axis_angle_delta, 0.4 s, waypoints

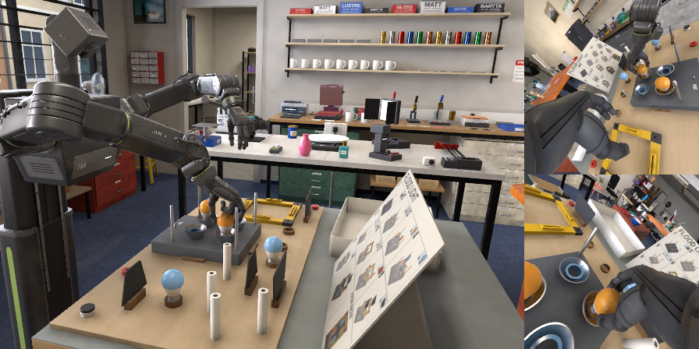R 548 -77 108, -2 0 -100, 94 35 -2, 38, tips 12 15 104, 20 65 105, 5 65 105, -8 33 50, -18 33 45. L 491 196 248, 0 0 -100, -73 68 0, 49, tips 13 -9 104, 20 -70 105, 5 -70 106, -8 -34 55, -18 -32 50. Base. Camera 859 -964 476, -23 94 -26, 97 25 3

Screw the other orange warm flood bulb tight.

right position: 0.1 0.0 0.0; rotation: -0.01 -0.02 -1.00 60.5; gripper: 2.3; thumb: 0.3 1.3 -0.2; index: -0.1 -0.8 -0.1; middle: 0.0 -0.9 -0.2; ring: 0.0 0.1 -0.2; little: 0.0 0.1 -0.1
left position: -0.1 0.0 0.1; rotation: -0.22 -0.97 0.02 0.1; gripper: 4.9; thumb: 0.0 0.0 0.0; index: 0.0 0.0 0.0; middle: 0.0 0.0 0.0; ring: 0.0 0.0 0.0; little: 0.0 0.0 0.0
base: 0.0 0.0 0.0
